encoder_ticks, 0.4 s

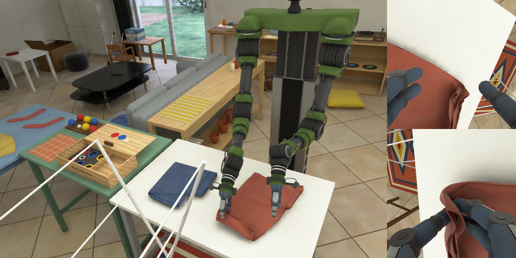R joints -17 39 44 -24 -16 -154, 821 -22 849, 46 8 -88, -87 -15 -47, 0, tips 0 -5 145, 12 10 148, -12 11 148. L joints -9 22 85 -27 -50 -151, 735 177 909, 36 9 -93, 90 22 37, 72, tips 0 44 146, 12 -44 147, -12 -46 147. Torso joints 623. Base. Camera 1599 426 1852, -69 -50 -52, -53 84 -9
1858,2487,2552,1773,1861,294,0,0,-5,145,12,10,148,-12,11,148,1947,2295,3013,1744,1484,334,72,0,44,146,12,-44,147,-12,-46,147,623,0,0,2048

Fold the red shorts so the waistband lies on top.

1858,2487,2551,1773,1861,295,0,0,26,125,12,-17,133,-12,-15,134,1947,2295,3012,1743,1486,335,83,0,50,146,12,-49,147,-12,-49,147,623,0,0,2048
